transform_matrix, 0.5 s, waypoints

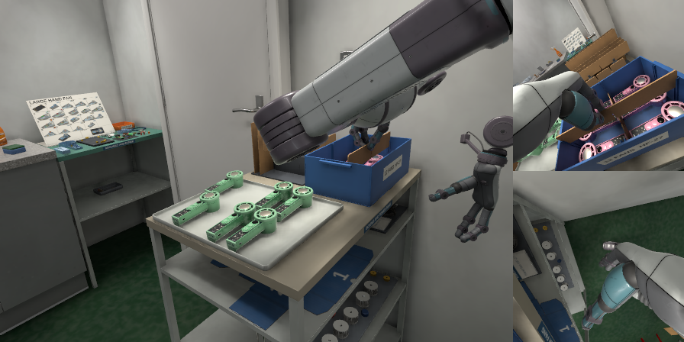R 302 -120 788, 39 72 -58, -41 -42 -81, 119, tips 21 -14 152, 30 130 154, 6 130 155. L 541 -74 963, 12 2 -99, -96 -24 -12, 0, tips 20 -49 153, 32 -66 155, 7 -67 154. Base. Camera -59 763 1237, 78 -53 -33, -58 -81 -7
right matrix: 0.825 -0.413 0.387 0.302 -0.549 -0.423 0.721 -0.120 -0.134 -0.807 -0.575 0.788; gripper: 0.119; thumb: 0.021 -0.014 0.152; index: 0.030 0.130 0.154; middle: 0.006 0.130 0.155
left matrix: 0.239 -0.964 0.119 0.541 -0.971 -0.238 0.023 -0.074 0.006 -0.121 -0.993 0.963; gripper: 0.000; thumb: 0.020 -0.049 0.153; index: 0.032 -0.066 0.155; middle: 0.007 -0.067 0.154
base: 0.000 0.000 0.000

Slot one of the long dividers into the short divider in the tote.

right matrix: 0.825 -0.412 0.387 0.302 -0.549 -0.423 0.721 -0.120 -0.134 -0.807 -0.575 0.789
left matrix: 0.238 -0.964 0.121 0.542 -0.971 -0.237 0.021 -0.075 0.009 -0.123 -0.992 0.931; thumb: 0.023 -0.082 0.138; index: 0.029 -0.049 0.147; middle: 0.007 -0.052 0.146
